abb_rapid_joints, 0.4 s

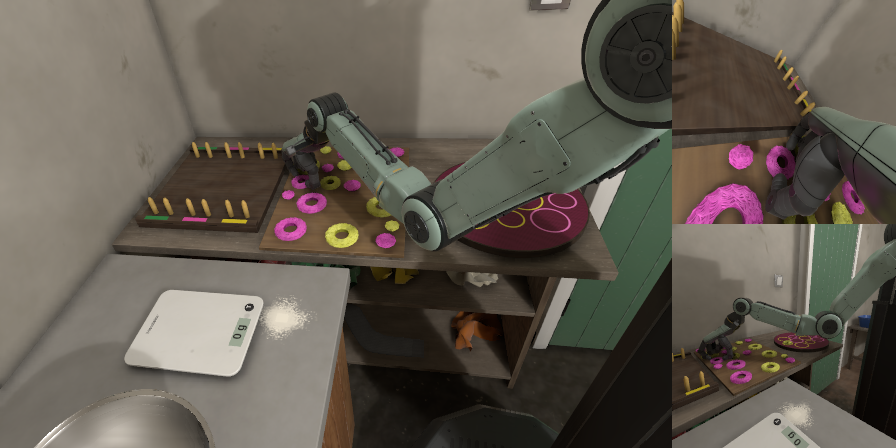R joints 42 30 77 2 -70 -4, 610 -447 14, -1 0 -100, 78 -62 -1, 28, tips 22 24 130, 22 88 131, 8 52 82, -14 50 73. Torso joints 663. Base. Camera 251 389 642, 24 -72 -66, -97 -25 -8
MoveAbsJ [42.4,29.8,76.7,2.4,-70.0,-3.9], vmax, fine, tool0;
g_MoveTo 27.5;
Set_thumb [21.7,23.9,129.6];
Set_index [21.9,88.5,130.5];
Set_middle [7.9,52.5,81.8];
Set_ring [-13.5,49.6,72.7];
Set_torso [663.1];
Set_base [0.0,0.0,0.0];

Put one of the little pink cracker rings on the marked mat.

MoveAbsJ [43.8,28.8,84.4,3.0,-76.5,-4.7], vmax, fine, tool0;
g_MoveTo 12.5;
Set_thumb [22.3,28.4,127.5];
Set_index [22.9,81.9,128.5];
Set_middle [7.9,53.4,79.3];
Set_ring [-13.6,50.7,70.1];
